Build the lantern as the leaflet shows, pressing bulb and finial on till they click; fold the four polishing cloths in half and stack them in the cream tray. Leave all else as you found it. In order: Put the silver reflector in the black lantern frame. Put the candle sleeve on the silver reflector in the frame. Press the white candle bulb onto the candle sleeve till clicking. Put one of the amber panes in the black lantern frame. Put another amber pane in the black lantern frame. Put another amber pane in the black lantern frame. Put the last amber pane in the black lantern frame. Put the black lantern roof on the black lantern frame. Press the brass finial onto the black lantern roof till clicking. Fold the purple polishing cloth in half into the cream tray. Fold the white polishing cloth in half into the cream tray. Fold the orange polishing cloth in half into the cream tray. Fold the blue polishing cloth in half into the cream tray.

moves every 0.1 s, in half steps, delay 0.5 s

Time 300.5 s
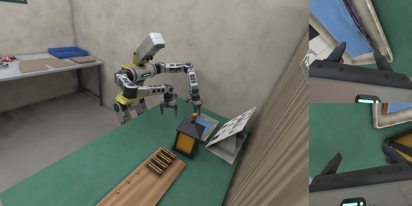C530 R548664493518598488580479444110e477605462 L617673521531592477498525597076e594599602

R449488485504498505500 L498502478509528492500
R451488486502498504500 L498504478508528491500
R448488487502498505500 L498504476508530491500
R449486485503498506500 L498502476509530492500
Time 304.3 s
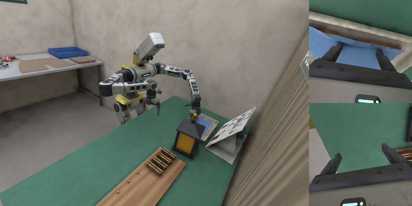C530 R515656483508600496584491447110e444604458 L612688514514598489562500579090e591610586

hold
hold
hold
L500502500
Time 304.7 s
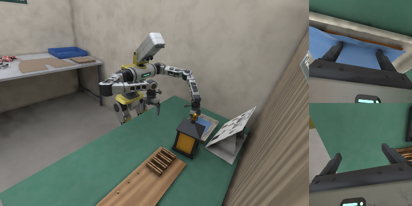C530 R515656483508600496584491447110e444604458 L612689514514598489562500579090e591610586

L500504500
L501506498
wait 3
L500494500
L500486500498500499500
L498472499496500495500
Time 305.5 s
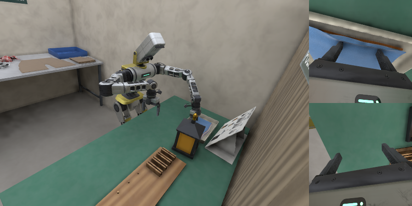C530 R515656483508600496584491447110e444604458 L612689513514598489562500579090e591611586

L496460500493500492500
L493458501493500489500
L493458501493500489500
L494460499492500491500
L496464500492500491500
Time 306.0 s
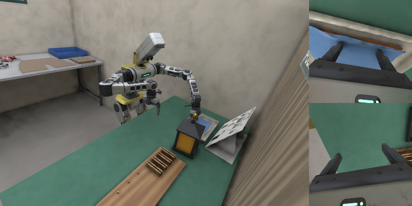C530 R515656483508600496584491447110e444604458 L612687514515598488562500579090e591608587

L496474500495500493500
L497482498498500496500
L498490499498500499500
hold
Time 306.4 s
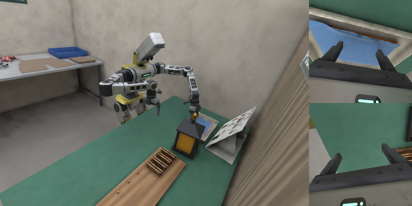C530 R515656483508600496584491447110e444604458 L611678513523596483562500579090e592602592

hold
hold
L489494507502498501520
L474486513502494504500
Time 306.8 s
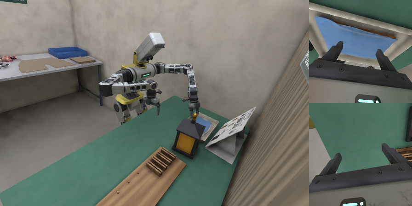C530 R515656483508600496584491447110e444604458 L610673513527594479562500579090e592599594

L459478520502492505500
L447472528502490508500
L446470531504488509500
L444468530504488509500e496470516
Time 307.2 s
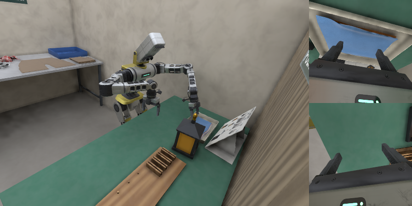C530 R515656483508600496584491447110e444604458 L609672514527594479561500579099e592598594

L442468529503488511500e494470515
L444468530505488512500e494474515
L444470530506488510500
L444470530504488509500
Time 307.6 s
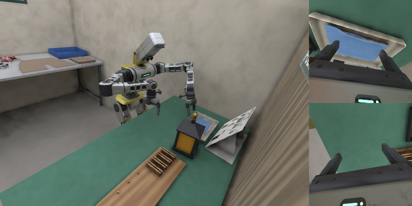C530 R515656483508600496584491447110e444604458 L599666520523596483555501583110e592594598

L447470528504490509500
L452474523504492509500
L464480519503492506500
L476488514
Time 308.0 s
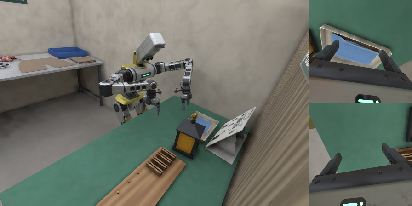C530 R515656483508600496584491447110e444605458 L586659526517598488547503588110e591588601

L488494505501498503500
L497498501
hold
hold
